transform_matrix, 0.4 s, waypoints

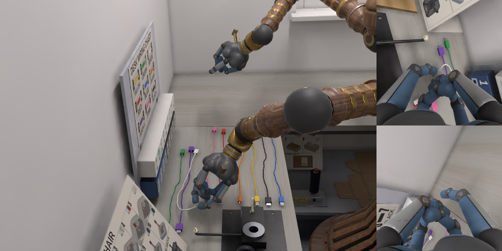R 734 -319 243, 73 -27 -63, -59 22 -78, 0, tips 0 21 144, 17 0 179, 0 -23 111, -17 0 179. L 712 357 55, 53 45 -72, 54 47 69, 0, tips 0 -21 143, 15 -4 177, 0 23 110, -16 -4 177. Base. Camera 508 1443 962, 17 -85 -49, -98 -17 -6
right matrix: -0.347 -0.589 0.730 0.734 -0.938 0.218 -0.270 -0.319 0.000 -0.778 -0.628 0.243; gripper: 0.000; thumb: 0.000 0.021 0.144; index: 0.017 0.000 0.179; middle: 0.000 -0.023 0.111; ring: -0.017 0.000 0.179
left matrix: -0.652 0.544 0.528 0.712 0.758 0.471 0.450 0.357 -0.004 0.694 -0.720 0.055; gripper: 0.000; thumb: 0.000 -0.021 0.143; index: 0.015 -0.004 0.177; middle: 0.000 0.023 0.110; ring: -0.016 -0.004 0.177
base: 0.000 0.000 0.000

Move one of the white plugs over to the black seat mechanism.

right matrix: -0.347 -0.589 0.730 0.734 -0.938 0.218 -0.270 -0.319 0.000 -0.778 -0.628 0.242; thumb: 0.000 0.034 0.122; middle: 0.000 -0.025 0.113
left matrix: -0.830 0.403 0.385 0.708 0.557 0.595 0.579 0.364 0.004 0.695 -0.719 0.054; thumb: 0.000 -0.034 0.122; index: 0.002 -0.003 0.169; middle: 0.000 0.026 0.113; ring: -0.002 -0.003 0.169
